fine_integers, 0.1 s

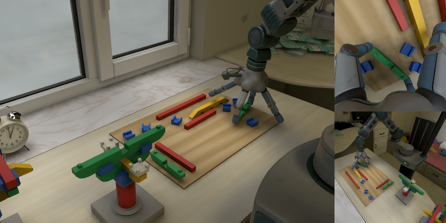R 471 -265 29, 10 3 -99, 26 -96 0, 123, tips 0 -71 157, 124 0 138, 0 71 157, -124 0 138. Base. Camera -33 565 568, 63 -59 -51, -68 -73 1
47060,-26498,2892,-30914,-4153,-1637,12308,0,-7071,15718,12401,0,13816,0,7137,15727,-12390,0,13826,0,0,0

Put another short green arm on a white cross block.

47071,-26504,2896,-30918,-4150,-1646,10808,0,-6807,15779,11998,0,14168,0,6542,15827,-11984,0,14182,1,1,-2
